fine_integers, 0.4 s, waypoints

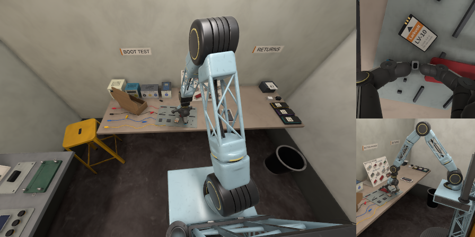R 643 93 820, 8 2 -100, 98 17 8, 14, tips 0 -20 158, 30 124 157, 0 17 160, -30 122 159. Camera 15 196 1639, 61 -6 -79, -9 -100 0
64259,9303,82016,19907,23637,967,1381,0,-1994,15765,3034,12449,15664,0,1717,16009,-3034,12243,15906

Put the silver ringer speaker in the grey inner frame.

64341,9298,81797,19905,23632,977,585,0,-1494,15765,3034,12412,15699,0,1217,16009,-3034,12443,15706
